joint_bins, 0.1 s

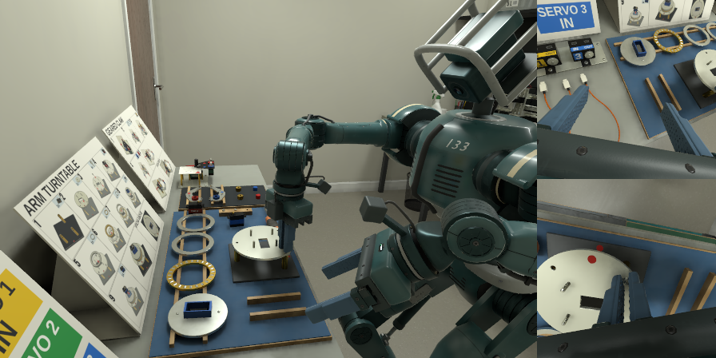R joints 91 5 -86 75 -90 93 -134, 482 41 79, 0 0 -100, -40 91 0, 8. L joints 76 85 -67 119 -90 49 4, 490 309 170, 66 -39 -64, -51 -86 -1, 91. Torso joints 286. Base. Camera 650 693 495, -17 -92 -36, -98 17 3

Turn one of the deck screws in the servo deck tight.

128 128 128 128 128 128 170 0 128 128 128 128 128 128 128 211 128 128 128 128
